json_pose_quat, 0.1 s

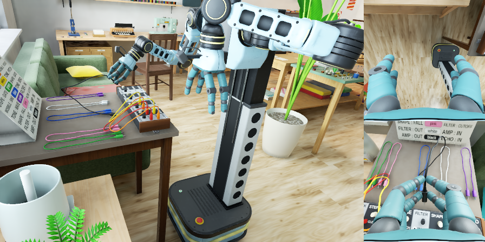R 491 -255 160, 71 10 -69, 13 -99 -1, 0, tips 19 -6 132, 19 10 132, -19 11 131, -19 -10 131. L 368 362 291, 0 0 -100, 0 -100 0, 112, tips 19 66 131, 19 -66 131, -19 -66 131, -19 66 131. Base. Camera 699 867 525, -42 -79 -46, -90 43 8
{"right": {"position": [0.491, -0.255, 0.160], "rotation": [0.028, -0.918, -0.056, -0.390], "gripper": 0.000, "thumb": [0.019, -0.006, 0.132], "index": [0.019, 0.010, 0.132], "middle": [-0.019, 0.011, 0.131], "ring": [-0.019, -0.010, 0.131]}, "left": {"position": [0.368, 0.362, 0.291], "rotation": [0.001, 1.000, 0.000, -0.001], "gripper": 0.112, "thumb": [0.019, 0.066, 0.131], "index": [0.019, -0.066, 0.131], "middle": [-0.019, -0.066, 0.131], "ring": [-0.019, 0.066, 0.131]}, "base": [0.000, 0.000, 0.000]}

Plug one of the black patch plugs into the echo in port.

{"right": {"position": [0.463, -0.287, 0.170], "rotation": [0.019, -0.848, -0.032, -0.529], "gripper": 0.001, "thumb": [0.019, 0.018, 0.118], "index": [0.019, -0.024, 0.110], "middle": [-0.019, -0.019, 0.112], "ring": [-0.019, 0.020, 0.112]}, "left": {"rotation": [0.000, 1.000, 0.000, -0.001]}}
